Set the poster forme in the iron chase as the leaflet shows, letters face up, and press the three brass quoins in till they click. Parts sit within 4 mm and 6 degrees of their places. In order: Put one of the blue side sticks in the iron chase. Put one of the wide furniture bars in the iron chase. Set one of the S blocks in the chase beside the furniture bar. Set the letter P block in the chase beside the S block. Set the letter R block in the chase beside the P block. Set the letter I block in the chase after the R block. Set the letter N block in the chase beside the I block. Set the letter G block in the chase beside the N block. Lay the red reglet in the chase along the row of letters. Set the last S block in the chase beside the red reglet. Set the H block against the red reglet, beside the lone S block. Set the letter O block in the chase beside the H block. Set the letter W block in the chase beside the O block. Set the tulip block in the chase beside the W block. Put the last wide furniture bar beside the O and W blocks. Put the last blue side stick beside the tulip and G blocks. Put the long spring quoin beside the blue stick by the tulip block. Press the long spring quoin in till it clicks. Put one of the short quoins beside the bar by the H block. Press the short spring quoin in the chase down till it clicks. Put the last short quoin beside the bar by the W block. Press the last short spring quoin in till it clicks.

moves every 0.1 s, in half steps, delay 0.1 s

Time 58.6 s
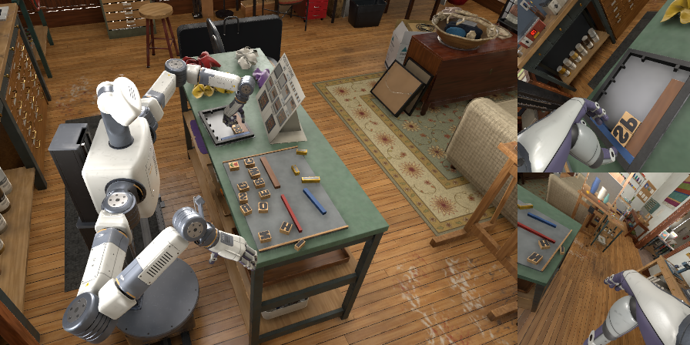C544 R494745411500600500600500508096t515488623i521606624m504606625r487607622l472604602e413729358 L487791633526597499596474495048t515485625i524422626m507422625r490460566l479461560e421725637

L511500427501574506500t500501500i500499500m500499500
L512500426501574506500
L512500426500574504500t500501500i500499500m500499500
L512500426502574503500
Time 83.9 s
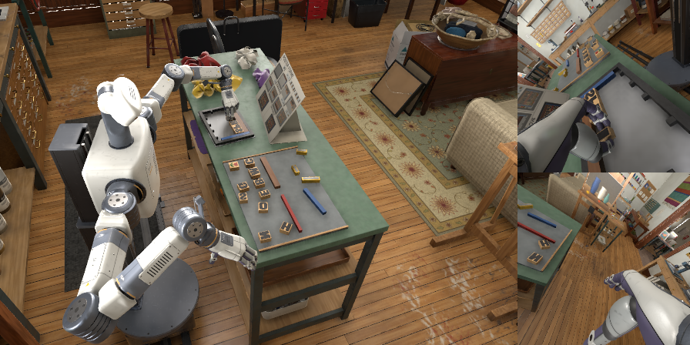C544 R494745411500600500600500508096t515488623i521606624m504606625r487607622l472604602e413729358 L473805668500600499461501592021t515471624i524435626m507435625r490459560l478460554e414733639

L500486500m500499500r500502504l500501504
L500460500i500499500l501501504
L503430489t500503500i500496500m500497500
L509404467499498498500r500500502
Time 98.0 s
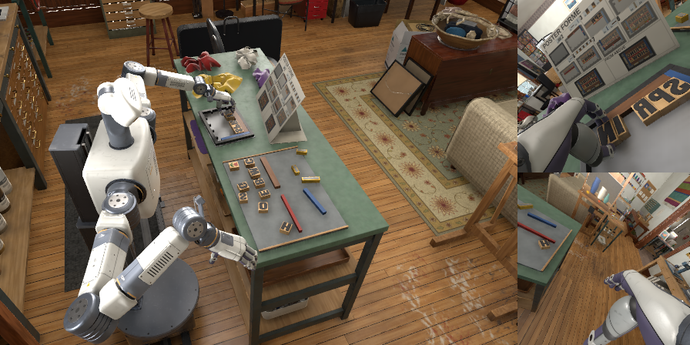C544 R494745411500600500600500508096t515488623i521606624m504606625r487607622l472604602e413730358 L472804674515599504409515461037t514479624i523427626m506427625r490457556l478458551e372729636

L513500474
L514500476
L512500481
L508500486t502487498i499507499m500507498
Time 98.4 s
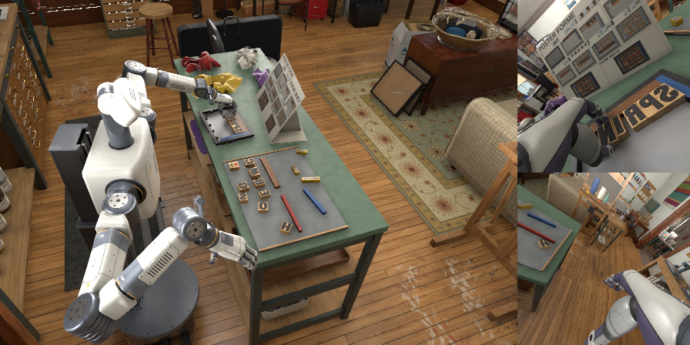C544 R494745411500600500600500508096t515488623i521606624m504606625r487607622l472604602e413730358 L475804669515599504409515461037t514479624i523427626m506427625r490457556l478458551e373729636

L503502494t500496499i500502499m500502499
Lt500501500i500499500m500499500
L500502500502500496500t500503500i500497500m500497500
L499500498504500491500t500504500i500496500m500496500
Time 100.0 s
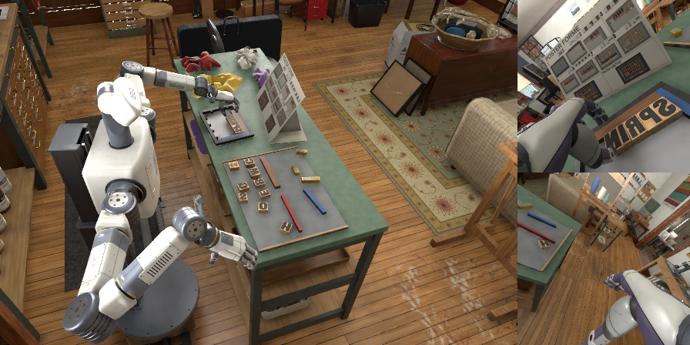C544 R494745411500600500600500508096t515488623i521606624m504606625r487607622l472604602e413728358 L478794664519598505410520461048t515484624i524422625m507422625r490459564l478460558e370729635

L549476388499498505500i500499500
L555492376498498508500i500499500m500498500r500501501
L551500373i500499500l500501501
L547500371499500505500
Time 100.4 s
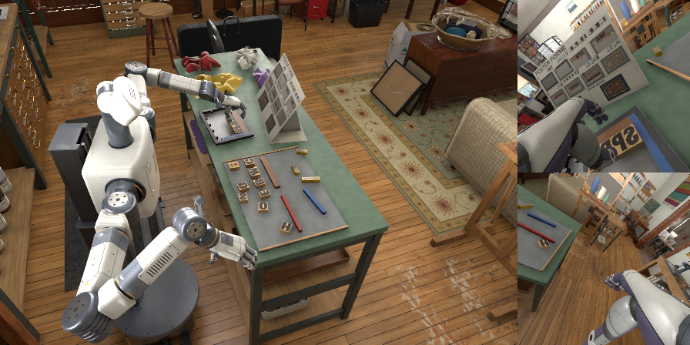C544 R495745411500600500600500508096t515488623i521606624m504606625r487607622l472604602e413728358 L488791640515599505410515460051t514486624i524421625m507420625r490460566l479460559e378730637

L542500369497500506500
L539500368497500506500
L535502366497500506500
L529500363499500505500
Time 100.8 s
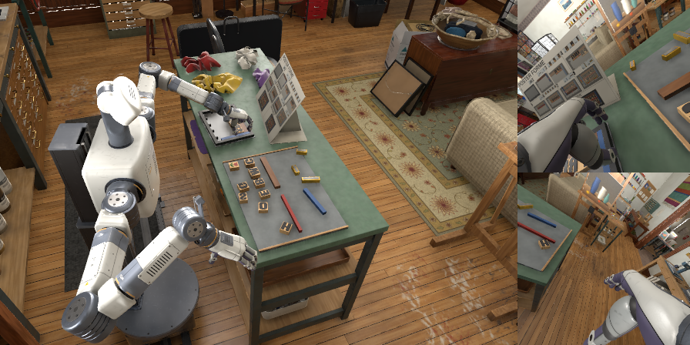C544 R494745411500600500600500508096t515488623i521606624m504606625r487607622l472604602e413728358 L496791613511599503409511460051t514486624i524420625m507420625r490460566l478461559e395732640

L522500367499498505500
L517500365497498506500
L513500363498500508500e630510480
L507502364498500508500e633506466
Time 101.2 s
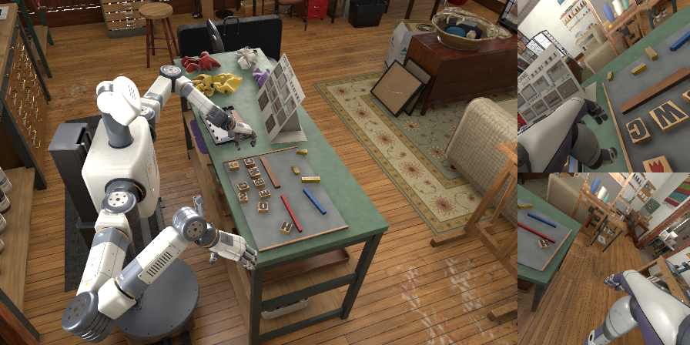C544 R494745411500600500600500508096t515488623i521606624m504606625r487607622l472604602e413729358 L499791586507600502409507459051t514486624i524420625m507420625r490460566l478461559e419735638

L505500365499500505500e638504450
L498500362499500505500
L495500364499500505500
L493504377499498505500
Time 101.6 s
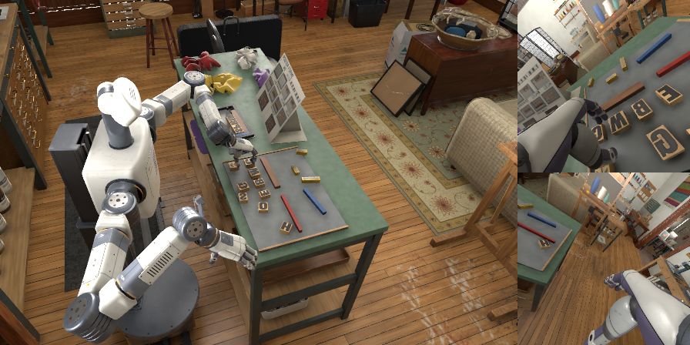C544 R494745411500600500600500508096t515488623i521606624m504606625r487607622l472604602e413729358 L499791559503600501409503458051t514486624i524420625m507420625r490460566l478461559e446737626

L493512393499498505500e598514422
L496522426499500505500e564514442
L498530464e529516470
L499528491e507514492
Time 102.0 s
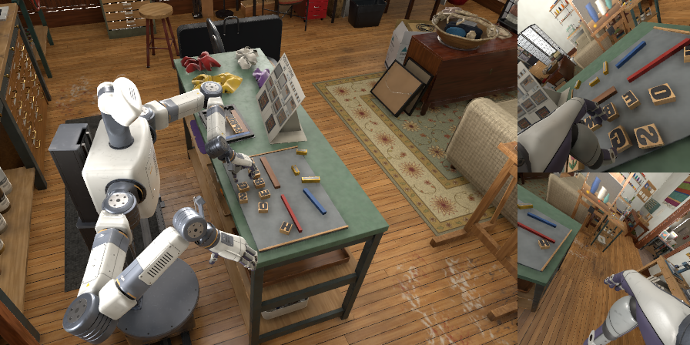C544 R495745411500600500600500508096t515488623i521606624m504606625r487607622l472604602e413729358 L498795542500600501409500458051t514486624i524420625m507420625r490460566l478461559e460740614

hold
hold
hold
hold
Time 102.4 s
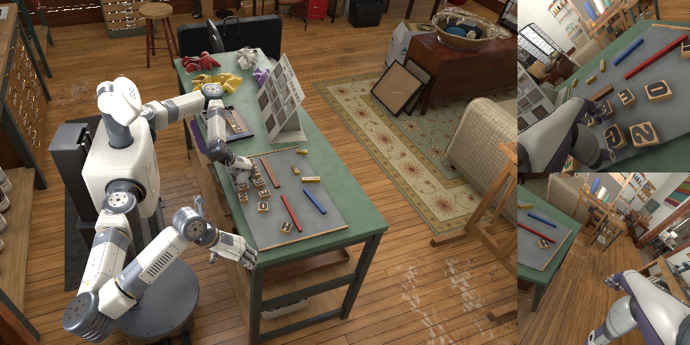C544 R494745411500600500600500508096t515488623i521606624m504606625r487607622l472604602e413729358 L498797543500600500409500458051t514486624i524420625m507420625r490460566l478461559e460741614

L498514501
L499530503t501495500i500505500m500505500
L499536503
L501530502t500495500i500505500m500505500
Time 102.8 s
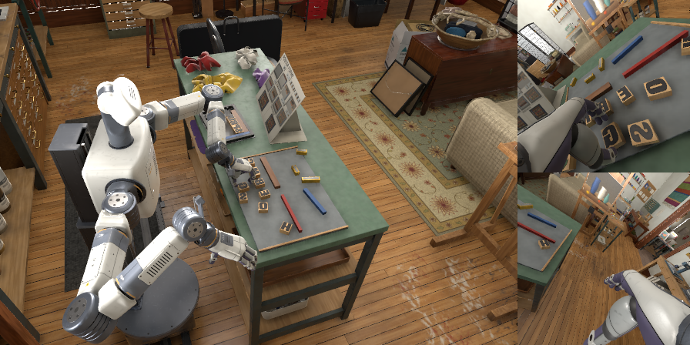C544 R494745411500600500600500508096t515488623i521606624m504606625r487607622l472604602e413729358 L498801543500600500409500458044t515483624i524424625m507424625r490460566l478461559e460743614

L500516500t500496500i500505500m500505500
Lt500496500i500505500m500505500
Lt500498500i500501500m500501500
L498502501t501491498i500503499m500503498r500499498l501500499
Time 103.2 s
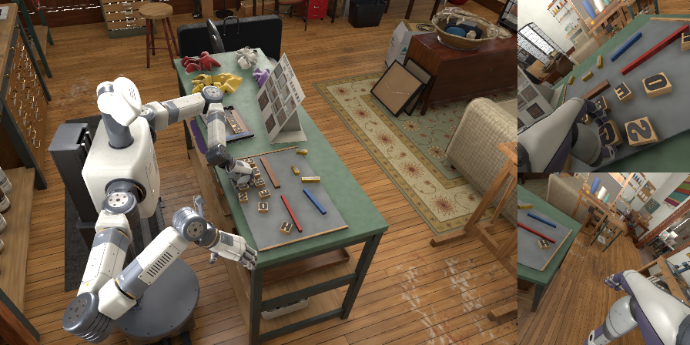C544 R494745411500600500600500508096t515488623i521606624m504606625r487607622l472604602e413729358 L498803543500600500409500458040t515481625i524427626m507427626r490460566l478461559e460744614

Lt501484497i499506499m499506498r500500497l501500497
Lt501483496i499508498m499508497r500500497
Lt501483496i499509498m500509498r500500497l501500497
Lm500509498r500500497
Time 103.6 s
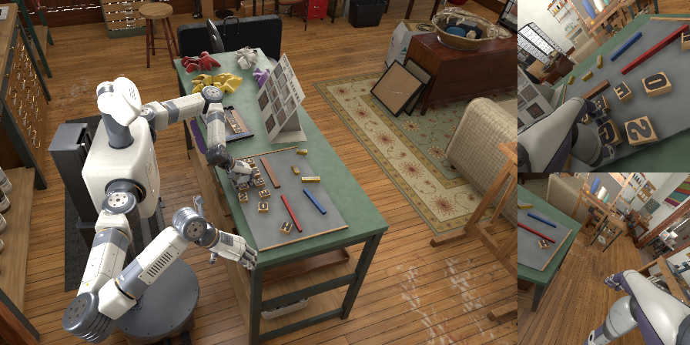C544 R494745411500600500600500508096t515488623i521606624m504606625r487607622l472604602e413729358 L498803543500600500409500458038t515479624i524427625m506427625r490460562l479461556e460744614

Lr500500497l500500498
Lr500500497l500500498
hold
L502486499r500499498l500499498
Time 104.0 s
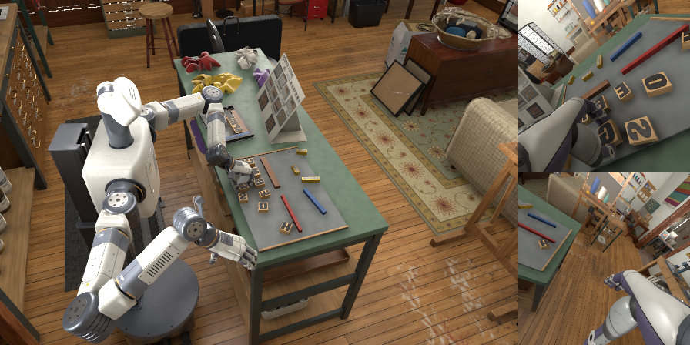C544 R494745411500600500600500508096t515488623i521606624m504606625r487607622l472604602e413729358 L498803543500600500409500458037t515479624i524427625m506427625r490460559l479460554e460744614

L502458499
L500440523
L501436566501500497500r499499498l500499499e445454557
L501454608501500497500e406458580
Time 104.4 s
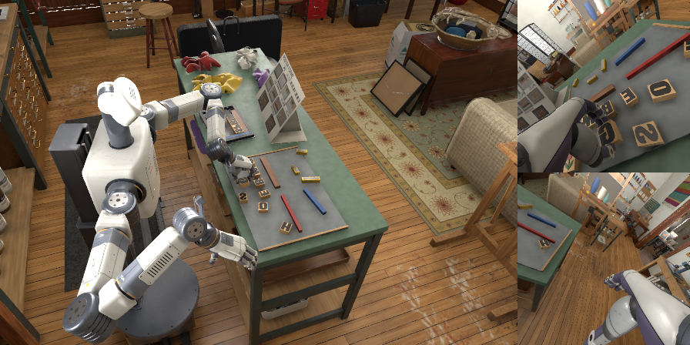C544 R495745410500600500600500508096t515488623i521606624m504606625r487607622l472604602e413729358 L498794548500600501409501458037t515479624i524427625m506427625r490459557l479459552e455739619

L499474633501500497500e376472589
L496494644502500496500r500498499l500499499e358486582
L496500644501502495500e353490565
L494500645501502495500
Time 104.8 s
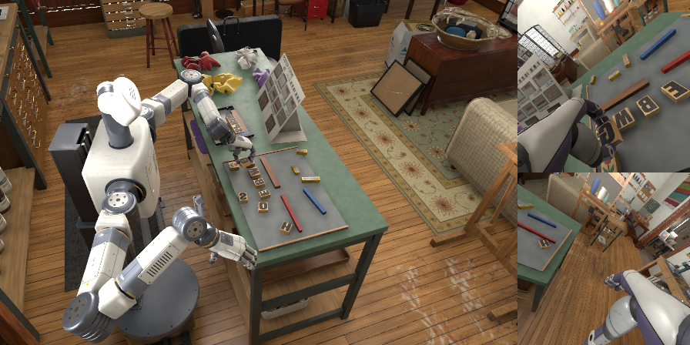C544 R494745411500600500600500508096t515488623i521606624m504606625r487607622l472604602e413729358 L498791576503600501409503458037t515479624i524427625m506427625r490457556l478458551e428735635

L489500645502500496500
L484500644502500496500
L480500644502500496500
L473500645501500495500
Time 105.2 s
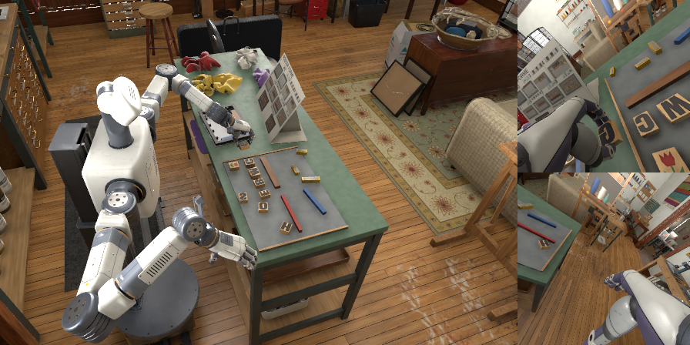C544 R494745411500600500600500508096t515488623i521606624m504606625r487607622l472604602e413729358 L495791605505600503409506459037t515479624i524427625m506427625r490457556l478458551e401733640

L468498639501500495500
L463498639503500494500e403494489
L459498640e416498486
L455500637502500496500e425498483
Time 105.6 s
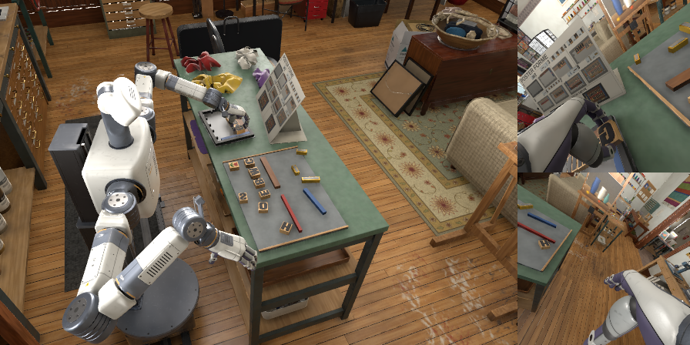C544 R494745411500600500600500508096t515488623i521606624m504606625r487607622l472604602e413729358 L488790634509600504409510459037t515479624i524427625m506427625r490457556l478458551e381731638

L449500636502500496500e439494482
L446502633502500496500e449492484
L443500633502500496500e459490485
L446504622502500496500e471494489
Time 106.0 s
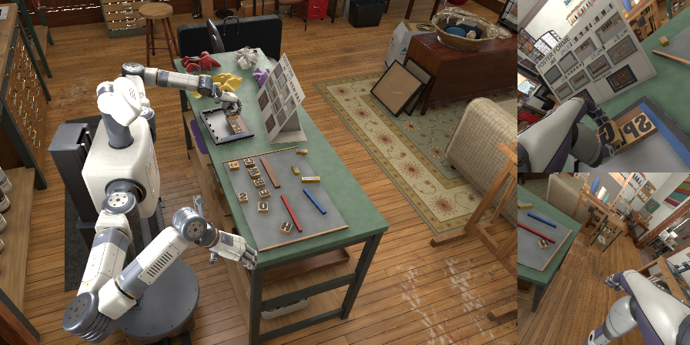C544 R494745411500600500600500508096t515488623i521606624m504606625r487607622l472604602e413729358 L478791661511599505409512459037t515479624i524427625m506427625r490457556l478458551e370730635

L453512606502500496500e485502495
L465524576502500496500
L483536538
L495532512
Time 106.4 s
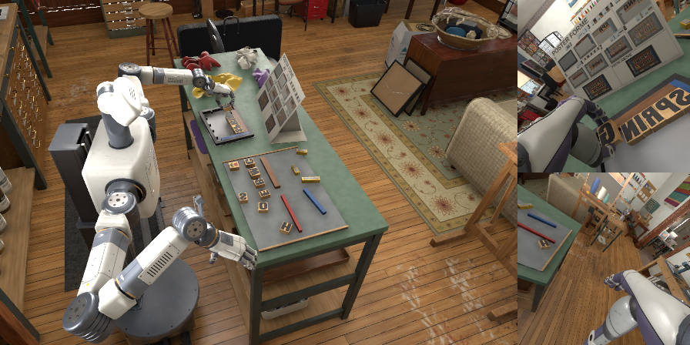C544 R494745411500600500600500508096t515488623i521606624m504606625r487607622l472604602e413729358 L470795677514599506410515459037t515479624i524427625m506427625r490457556l478458551e368730635

hold
hold
hold
L500506500501500502500
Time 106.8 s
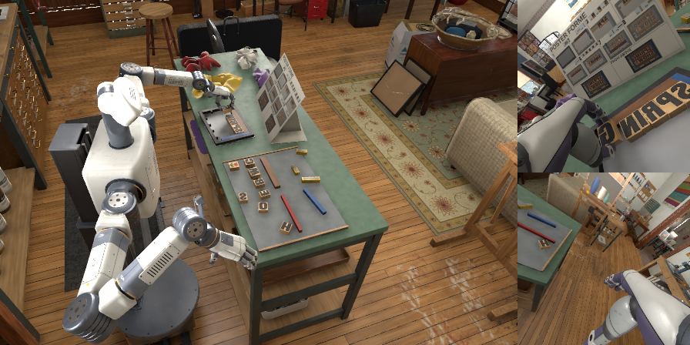C544 R494745411500600500600500508096t515488623i521606624m504606625r487607622l472604602e413729358 L470797677514599506410515460037t515479624i524427625m506427625r490457556l478458551e369730635

L500514500
L502526499503500501500
L500534500
L503530498
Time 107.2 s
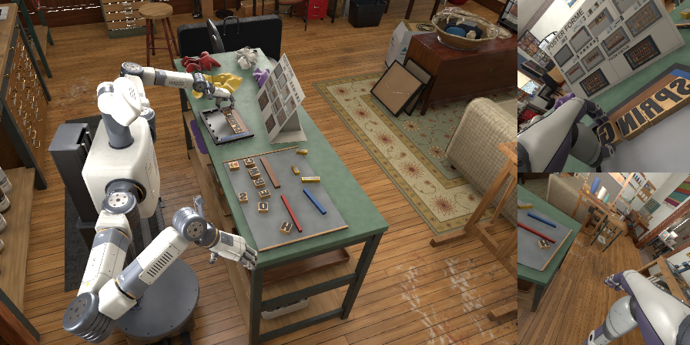C544 R494745411500600500600500508096t515488623i521606624m504606625r487607622l472604602e413729358 L471802677513599508410515460037t515479624i524427625m506427625r490457556l478458551e371730635

L508518498t500487498i499507499m500506498
L510508497t500496500i500502500m500502500
L503504498t500501500i500499500m500499500
L499502498501500495500t500503500i500497500m500497500
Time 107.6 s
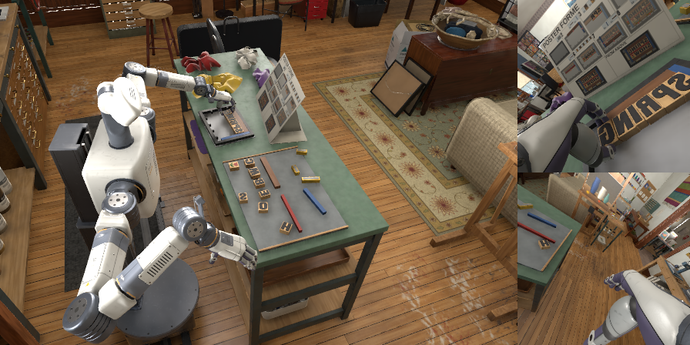C544 R494745411500600500600500508096t515488623i521606624m504606625r487607622l472604602e413729358 L472804677513599508410515460040t515481624i524427625m507426625r490457556l478458551e372730636

L497500499504500491500i500497500m500497500
L501498502
L504498502r500501502l500501501
Li500499500m500499500r500502504l500501503
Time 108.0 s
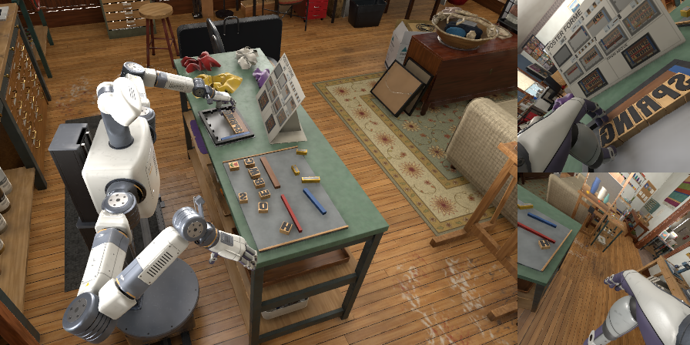C544 R494745411500600500600500508096t515488623i521606624m504606625r487607622l472604602e413729358 L472804677517598509410519460045t515483624i524424625m507423625r490457556l478458551e371730636

Lr500501503
Ll500500503
L500500500r500500502
Lr500501503
L500488500r500501505l500500502
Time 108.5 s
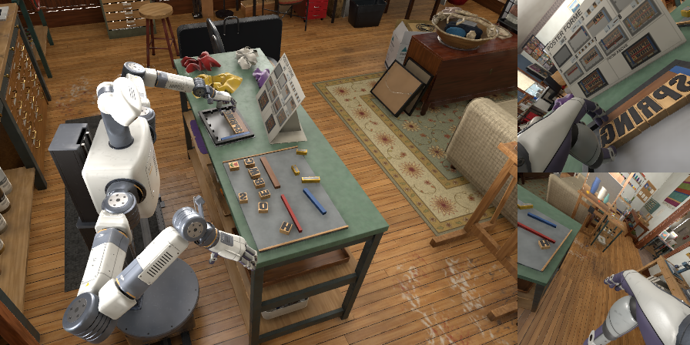C544 R494745411500600500600500508096t515488623i521606624m504606625r487607622l472604602e413729358 L472804677517598509410519460045t515483624i524423625m507423625r490459561l478459555e372730636

L500462500t500501500r500501504l501502503
L508442482t501497500i500501500m500502500r500500504l501502504
L524438449498502501500t501491499i500504500m500504499r500500501l501501501
L540452414t500495500i500505500m500505500r500500501l501501502e496508500
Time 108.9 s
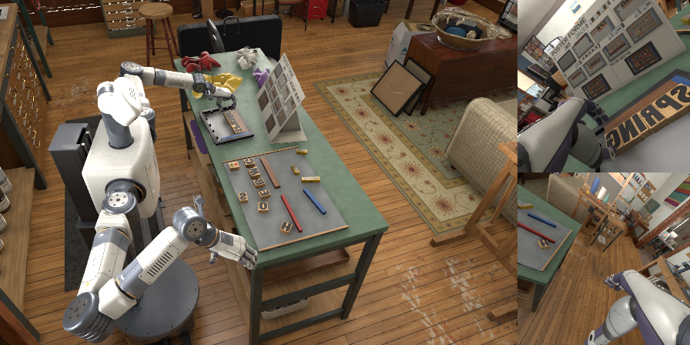C544 R494745411500600500600500508096t515488623i521606624m504606625r487607622l472604602e413729358 L474794673517598509410519460041t515480624i524424625m507425625r490460566l478461558e369729635

L551474389498502504500t500501500i500500501m500501500
L557492379498502504500t500497500i500502500m500502500l500500501
L558500376498502504500t500497500i500505500m500505500
L558500376498502504500i500507499m500505500
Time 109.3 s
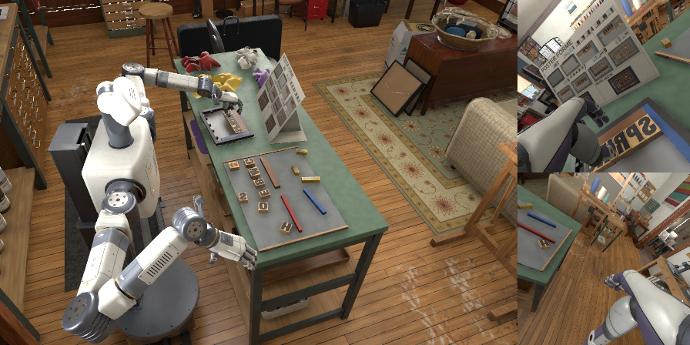C544 R494745411500600500600500508096t515488623i521606624m504606625r487607622l472604602e413729358 L485791650515599508409516461033t515476624i524428626m507429625r490460566l479461559e374731637

L558500376498502504500t500497500i500506500m500505500
L558500374498502504500t500497500i500504500m500504500
L558500374498502504500t500497500
L558500376498502504500t500497500i500502500
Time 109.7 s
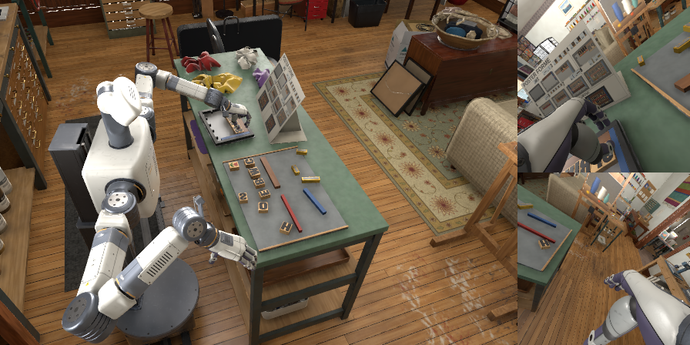C544 R494745411500600500600500508096t515488623i521606624m504606625r487607622l472604602e413729358 L496791624512599506408514462024t515473624i524435625m507434625r490460566l479461559e390732640

L558500376498502504500t500492498i499505499m500504499r500500498l500500498
L557500375499502505500t500499500i500501500m500501500r499500500l501500500
L557500375i500498500m500499500r500500501l500500501e633504485
L558500376498502504500r500500501
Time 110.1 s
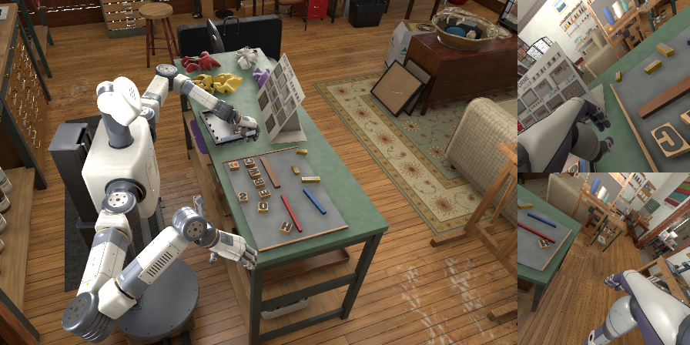C544 R494745411500600500600500508096t515488623i521606624m504606625r487607622l472604602e413729358 L507791599510599505408511463019t515470624i523436625m507436625r490460566l479461559e414734639

L558500376498502504500
L555502376
L557500375498502504500e629500439
L559500375498502504500
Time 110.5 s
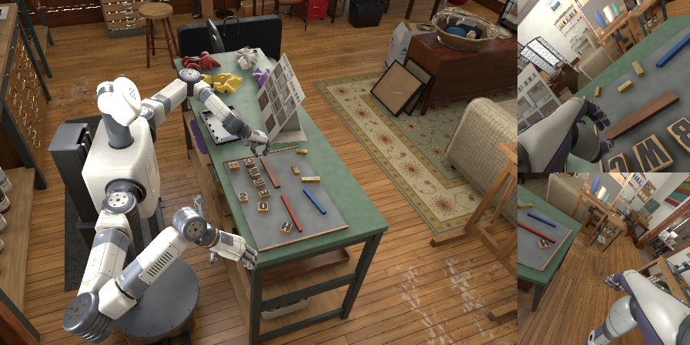C544 R494745411500600500600500508096t515488623i521606624m504606625r487607622l472604602e413729358 L519791574507600503407508464022t515471624i524435625m507435625r490460566l478461560e441735629

L558498376499502505500
L557500375
L555500376499502503500e598504402
L556500377498502504500e587500399
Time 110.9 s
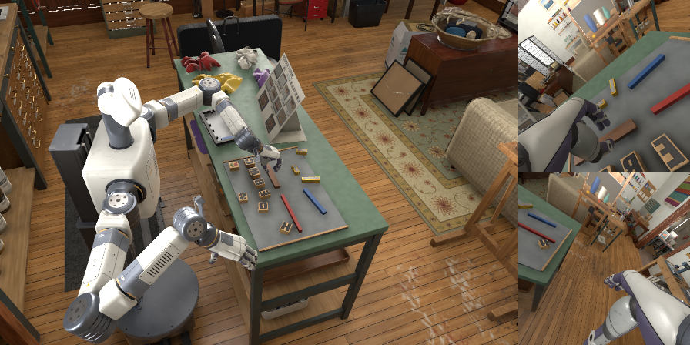C544 R494745411500600500600500508096t515488623i521606624m504606625r487607622l472604602e413729358 L530791549504600502406505465022t515471624i524435625m507435625r490460566l478461560e463736611

L556498377e579500389
L558500376498500504500e571504383
L558498376e560504380
L550504387497502502500e545508391
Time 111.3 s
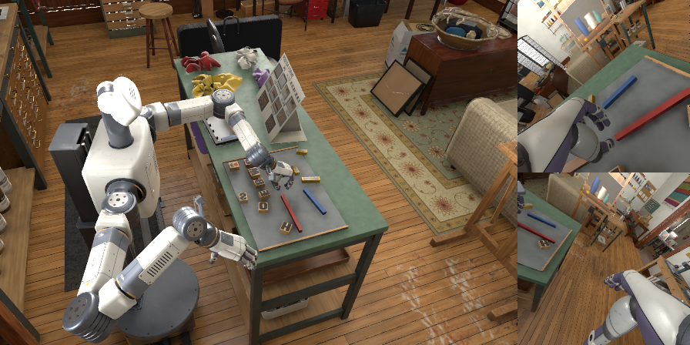C544 R494745411500600500600500508096t515488623i521606624m504606625r487607622l472604602e413729358 L542791524501600501406501465022t515471624i524435625m507435625r490460566l478461560e478736588

L543510403498502501500e532510403
L531520434e519512429
L516530468
L505530493
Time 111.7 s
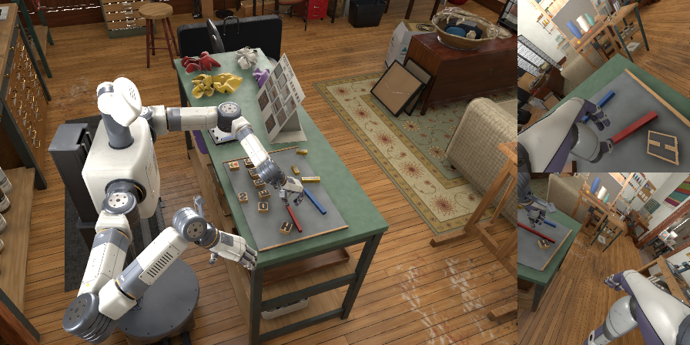C544 R494745411500600500600500508096t515488623i521606624m504606625r487607622l472604602e413729358 L548795509500600500406500466022t515471624i524435625m507435625r490460566l478461560e482738572

hold
hold
hold
hold
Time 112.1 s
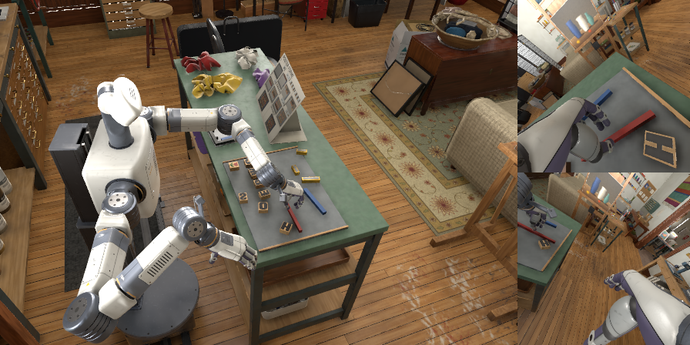C544 R494745411500600500600500508096t515488623i521606624m504606625r487607622l472604602e413729358 L548797509500600500406501466022t515471624i524435625m507435625r490460566l478461560e482739572

L499518503
L500536504498502501500t500495500i500504500m500504500
L499546503
L501538502500500500500i500505500m500505500
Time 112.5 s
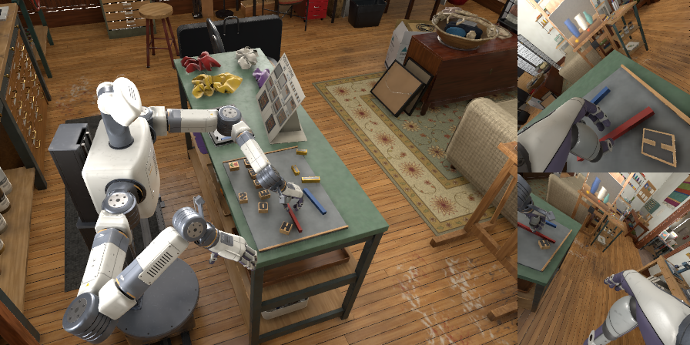C544 R494745411500600500600500508096t515488623i521606624m504606625r487607622l472604602e413729358 L548802510500600500406500467015t515468624i524437625m507438625r490460566l478461560e482743573

L500522500t500496500i500505500m500505500
L500508500i500505500m500505500
Lt500501500i500505500m499500500
Lt500495498i500502499m500502499l501500499
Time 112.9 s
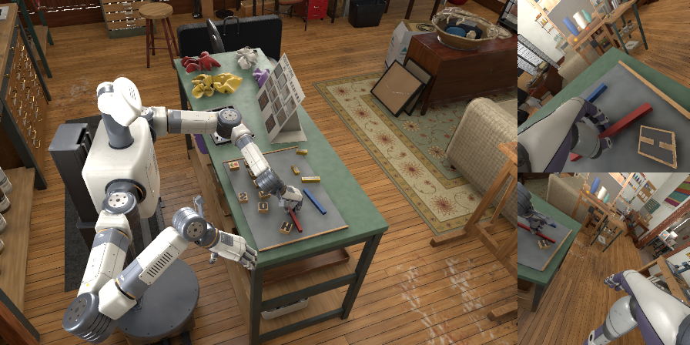C544 R494745411500600500600500508096t515488623i521606624m504606625r487607622l472604602e413729358 L548805509500600500406500466011t515467625i524442626m506441626r490460566l478461560e482744572

Lt501488496i499504498m500505498r500500497l501500497
Lt502482494i498506497m500507497
Li498507497r500500497l501500497
Li499508497m499508496r500500497l501500498
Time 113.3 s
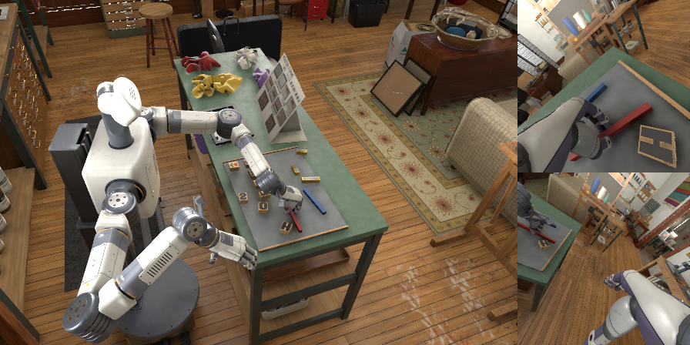C544 R494745411500600500600500508096t515488623i521606624m504606625r487607622l472604602e413729358 L548805509500600500406500466008t515464624i523442625m507442625r490460563l479461556e482744572

Lr500500497l501500498
Lr500500497l500500498
Lr500500497l500500498
L500484500
L500458500r500499498l500499498e501474506
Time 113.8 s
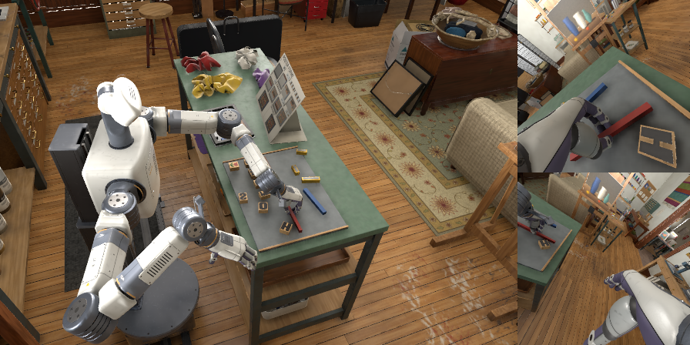C544 R494745411500600500600500508096t515488623i521606624m504606625r487607622l472604602e413729358 L548805509500600500406500466008t515465624i524442625m506442625r490460559l479461554e482744572

L490436519e499460526
L470430552e488458563
L449444587r500499499l500499499e470470600
L435468614500498500500e455480618
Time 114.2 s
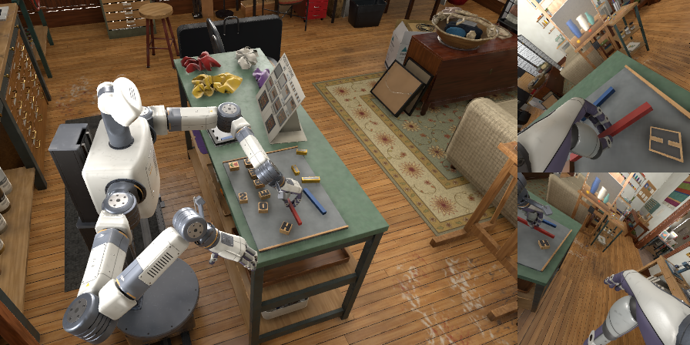C544 R494745410500600500600500508096t515488623i521606624m504606625r487607622l472604602e413729358 L545793516500600500406500466008t515465624i524442625m506442625r490459558l479460552e479736584

L429490625e441492625
L428500627499498503500r499499499l500499499e428498623
L427500626499498503500e418492617
Re498500501 L426502627
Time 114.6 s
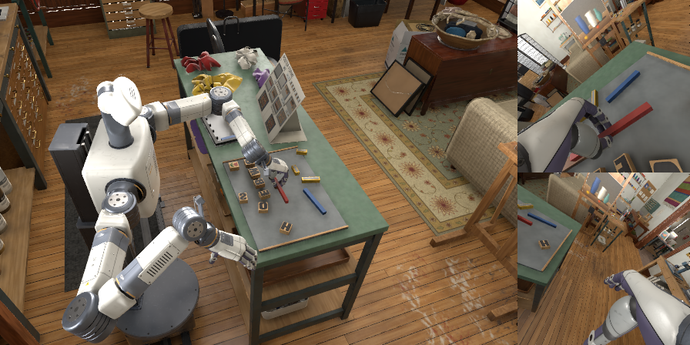C544 R494745411500600500600500508096t515488623i521606624m504606625r487607622l472604602e413729358 L531790541501600500406500465008t515465624i524442625m506442625r490458557l478458551e465735609

L426500627501498502500
L427500626
L426502627501498502500
L427500626500498500500
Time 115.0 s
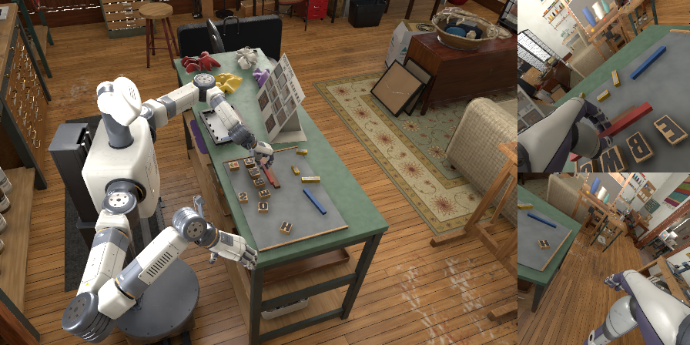C544 R494745411500600500600500508096t515488623i521606624m504606625r487607622l472604602e413729358 L516791566500600500407500464008t515465624i524442625m506442625r490458556l478458551e442734628

L429500625500498500500
L429500625
L427500626501498502500
L427500626
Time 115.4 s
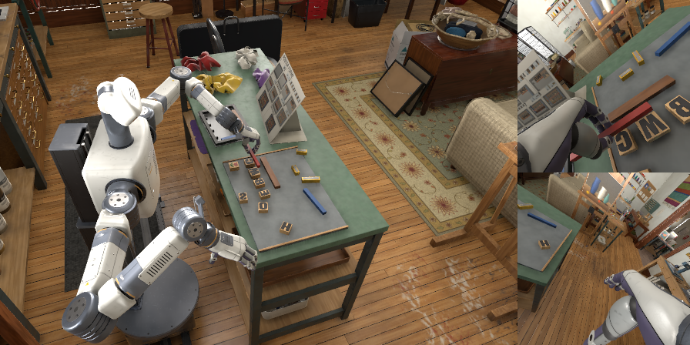C544 R494745411500600500600500508096t515488623i521606624m504606625r487607622l472604602e413729358 L502791591500600500407500463008t515465624i524442625m506442625r490458556l478458551e413734639

L428500623500498500500
L427500626500498500500
L428500627500498500500e367494487
L429500625500498500500e384498480
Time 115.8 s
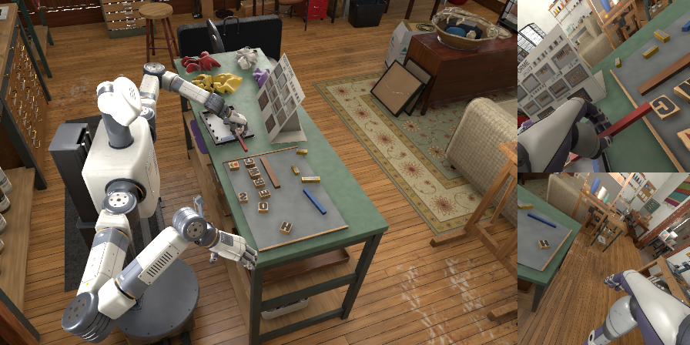C544 R494745411500600500600500508096t515488623i521606624m504606625r487607622l472604602e413729358 L487791617500600500408500462008t515465624i524442625m506442625r490458556l478458551e384731639

L429500625e397500474
L429502625500498500500e411496471
L434512613
L442528596502498499500
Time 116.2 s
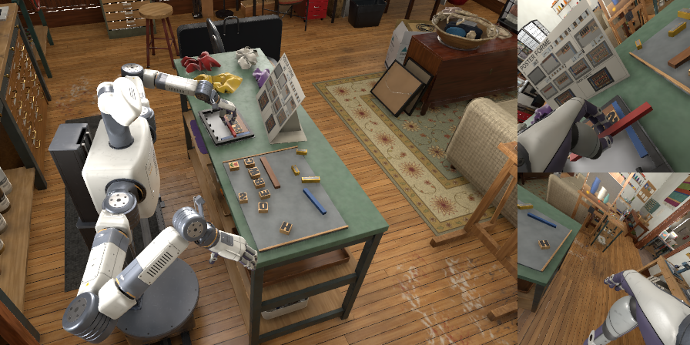C544 R494745411500600500600500508096t515488623i521606624m504606625r487607622l472604602e413729358 L473791642500600500408500461008t515465624i524442625m506442625r490458556l478458551e366731634

L462538566
L482542533
L496532509
hold
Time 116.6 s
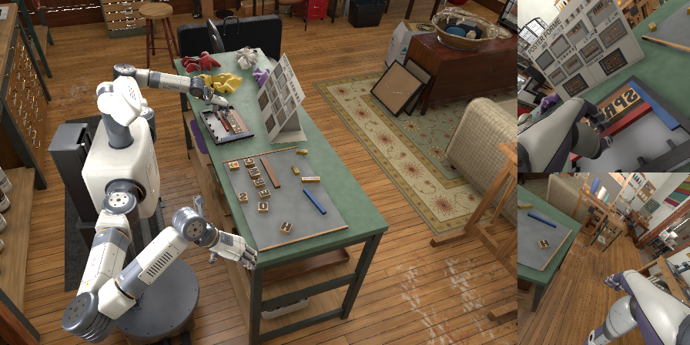C544 R494745411500600500600500508096t515488623i521606624m504606625r487607622l472604602e413729358 L466798653501600500408501460008t515465624i524442625m506442625r490458556l478458551e364730633

L500504500
hold
hold
L502506499498498501500
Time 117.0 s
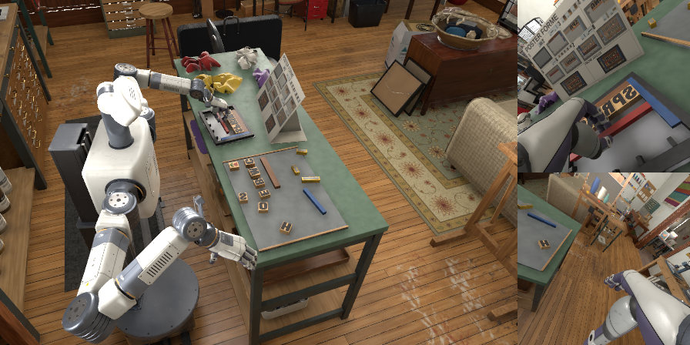C544 R494745411500600500600500508096t515488623i521606624m504606625r487607622l472604602e413729358 L466800653501600500408501460008t515465624i524442625m506442625r490458556l478458551e364730633

L502514499
L500526500
L499534498
L501528497
